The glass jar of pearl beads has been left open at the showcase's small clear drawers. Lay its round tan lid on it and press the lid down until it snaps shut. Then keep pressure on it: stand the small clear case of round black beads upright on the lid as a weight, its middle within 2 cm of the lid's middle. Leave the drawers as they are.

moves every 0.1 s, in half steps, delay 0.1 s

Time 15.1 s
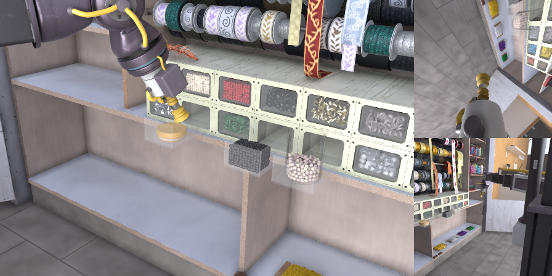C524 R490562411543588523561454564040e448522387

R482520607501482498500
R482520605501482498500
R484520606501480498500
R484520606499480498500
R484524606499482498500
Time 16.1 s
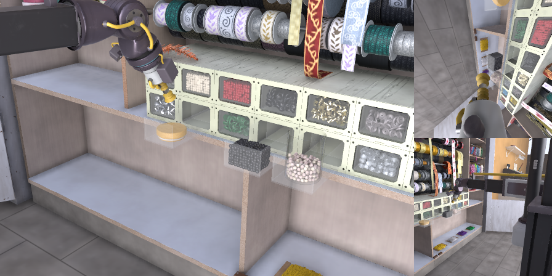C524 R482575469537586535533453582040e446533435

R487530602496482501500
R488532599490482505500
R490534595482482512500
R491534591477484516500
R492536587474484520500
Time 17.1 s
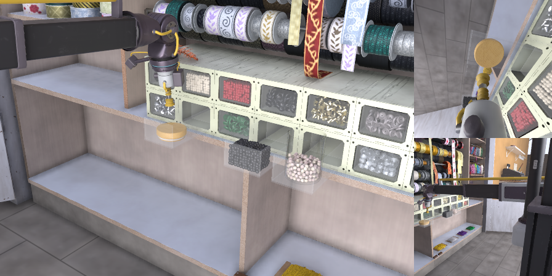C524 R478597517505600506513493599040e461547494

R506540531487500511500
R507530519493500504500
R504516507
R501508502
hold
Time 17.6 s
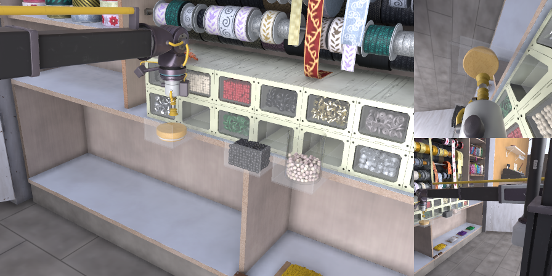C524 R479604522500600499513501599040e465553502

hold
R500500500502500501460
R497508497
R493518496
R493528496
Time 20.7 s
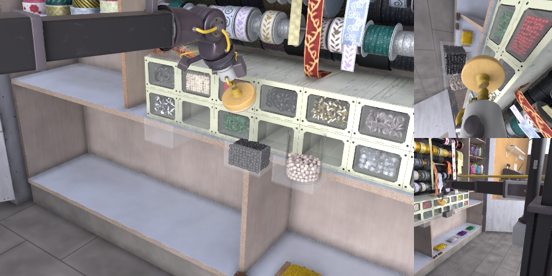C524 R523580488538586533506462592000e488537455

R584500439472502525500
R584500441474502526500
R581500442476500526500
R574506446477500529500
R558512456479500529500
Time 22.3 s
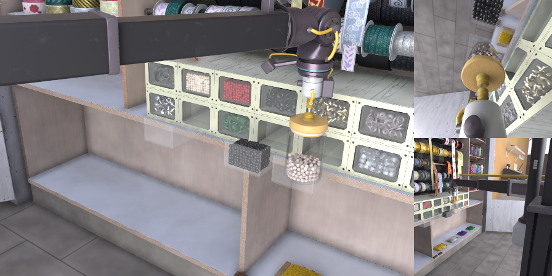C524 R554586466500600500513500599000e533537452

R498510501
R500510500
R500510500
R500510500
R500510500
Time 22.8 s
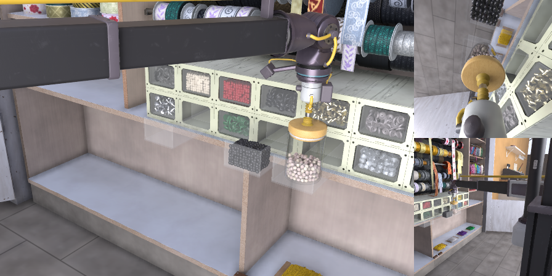C524 R554588466500600500513500599000e533539452

R500510500
R500512500
R500516500
R500520500
R500524500
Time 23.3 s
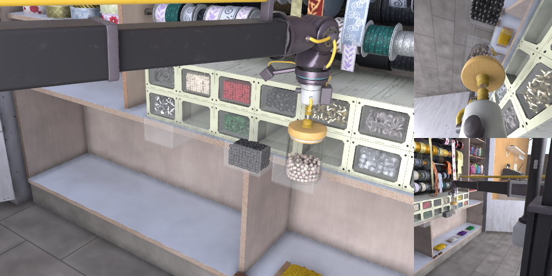C524 R553589466501600500513500599000e533540452

R500528500
R500530500
R500530500
R500530500
R500532500
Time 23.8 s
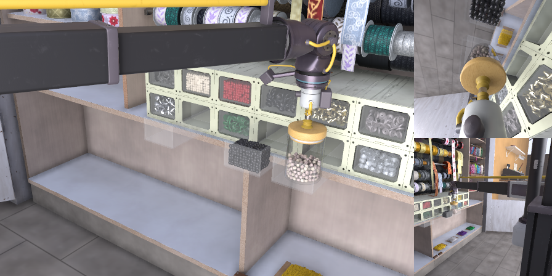C524 R554591466500600500513500599000e533542452

R500534500
R500538500
hold
hold
R500538500499500502530
hold
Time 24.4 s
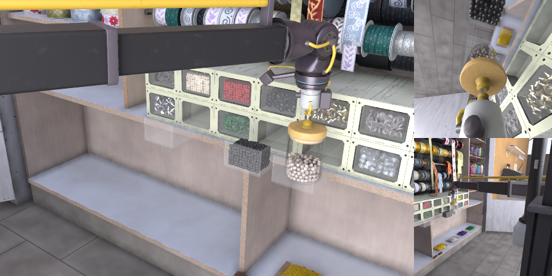C524 R554591466500600500513500599000e533543452

hold
hold
hold
hold
R500528500
R500510500
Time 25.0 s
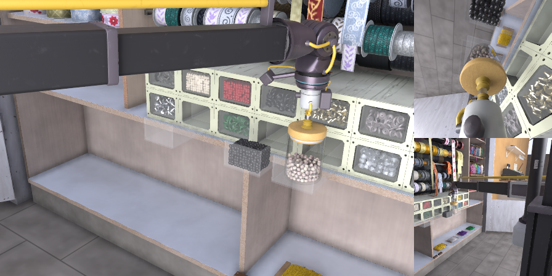C524 R554591466500600500513500599040e533543452

R497484503
R490456505
R468448516
R437464530
R416486540
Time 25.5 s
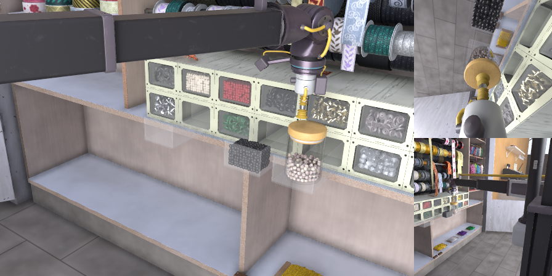C524 R544583471500600500513500599040e526534455

R408498545
R418516541
R430534534
R452548524
R474554511
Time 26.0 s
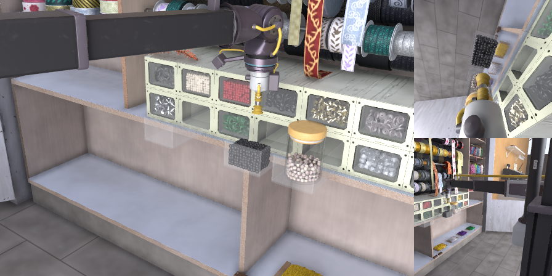C524 R526589480500600500513500599040e507540464

R493550502
R499536502
R500522500
R500510500
hold
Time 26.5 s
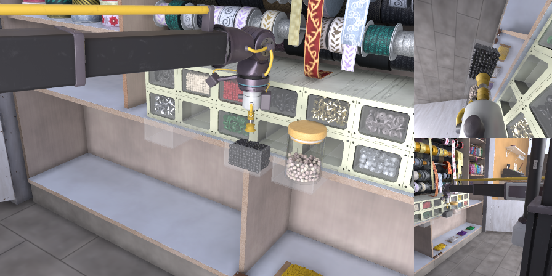C524 R525597480500600500513500599040e506547464

hold
hold
R501514498500500500460
R501530498
R501534498
R501528498
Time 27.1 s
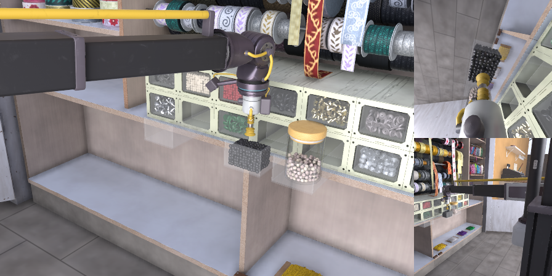C524 R525602480500600500513500599000e506552464

R501522498
R500514500
hold
hold
R500488500
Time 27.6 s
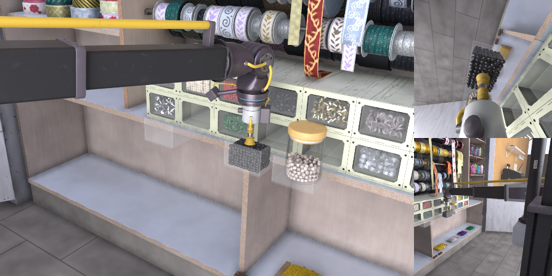C524 R525605480500600500513500599000e506554464

R500470500
R499448502
R499434502
R501418502
R502408501
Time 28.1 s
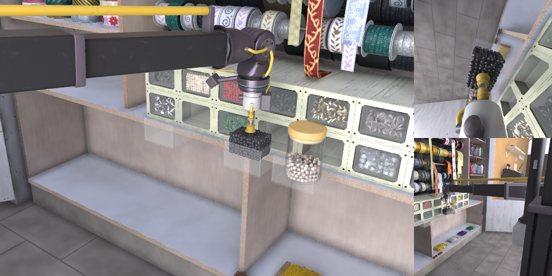C524 R525593480500600500513500599000e506541464

R506406500
R514410496
R536428483
R561450470
R576474461
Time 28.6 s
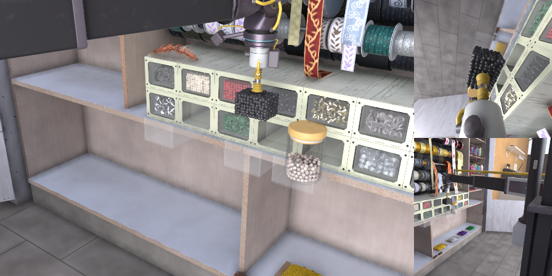C524 R531571478500600500513500599000e514522461

R578492460
R574502459
R564508464
R547516474
R532520482
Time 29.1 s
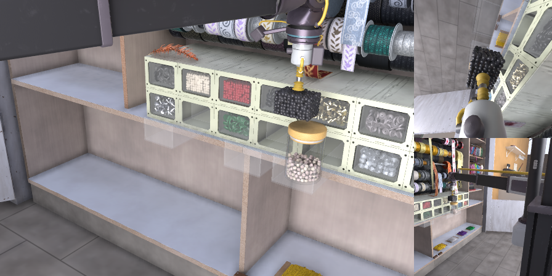C524 R551571467500600500513500599000e531523453

R517520490
R507516498
R500510500
R500506500
hold
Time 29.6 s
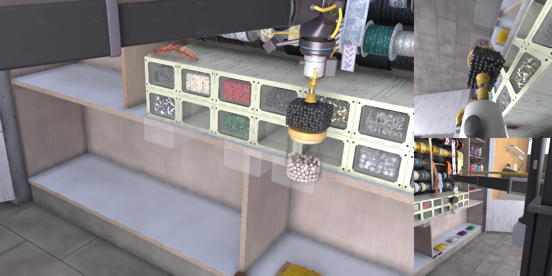C524 R554575466500600500513500599000e533527452

R500502500
hold
hold
R500502500500500500530
hold
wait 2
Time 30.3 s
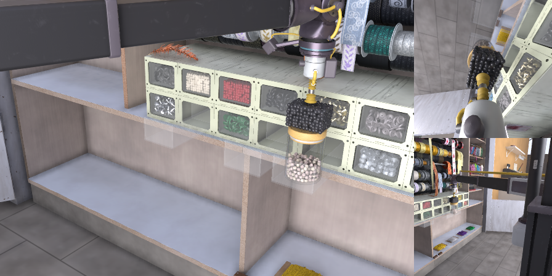C524 R554575466500600500513500599040e533527452

hold
hold
R500494500
R498482499
R495468496503500497500
R493460496507500490500
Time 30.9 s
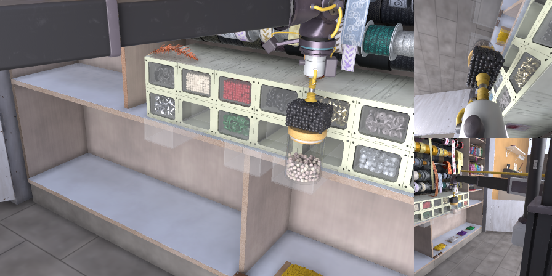C524 R554573466500600500513500599040e532524451

R486456490511500482500
R477452485513500477500
R469450479515500475500
R461456476518500474500
R458466473518500474500
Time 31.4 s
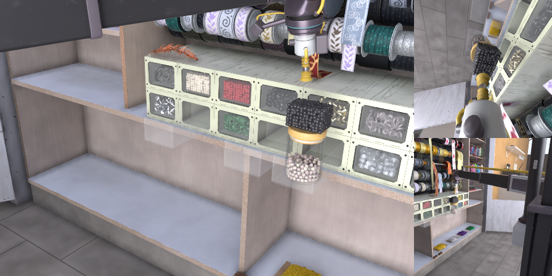C524 R547559461522597514511483598040e515514441

R452470470516500473500
R454476470515500475500
R458482473514500479500
R467488478511500482500
R472492482510500486500
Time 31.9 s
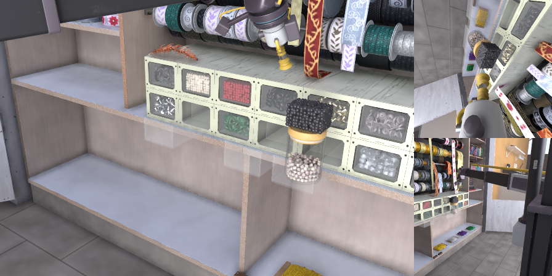C524 R536554454540588526506470595040e494514427

R480494488507500491500
hold
R500500500501500498500
hold
hold
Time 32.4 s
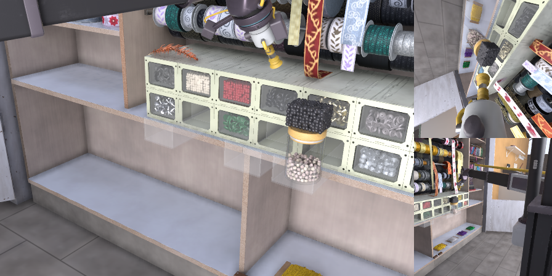C524 R533553452545584529504465594040e490514425

hold
hold
hold
hold
hold
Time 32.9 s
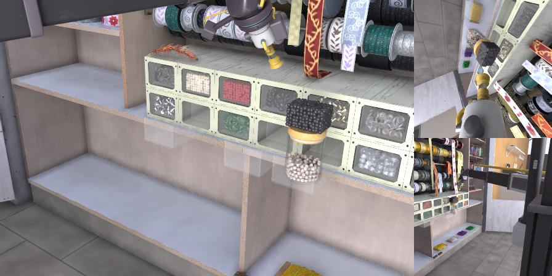C524 R533553452545584529504465594040e490514425

hold
hold
hold
hold
hold
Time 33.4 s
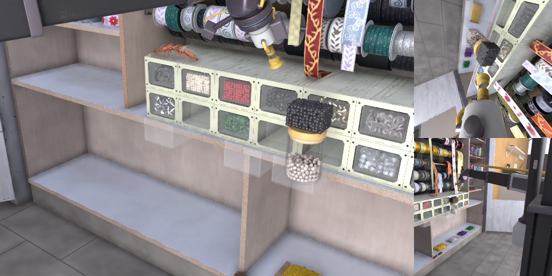C524 R533553452545584529504465594040e490514425

done
